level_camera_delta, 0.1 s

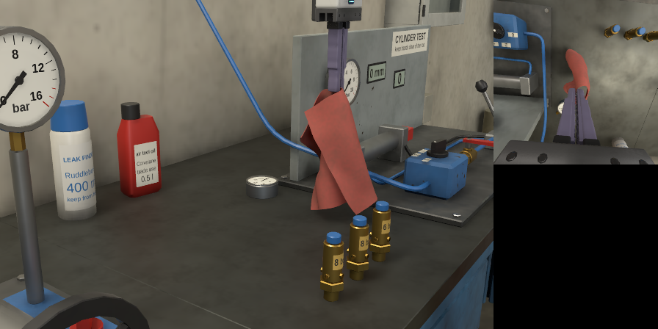R 145 127 900, 0 100 0, -61 0 -79, 2. Camera 361, 0 28 96, 100 0 0

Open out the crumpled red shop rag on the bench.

R500500500500500500498
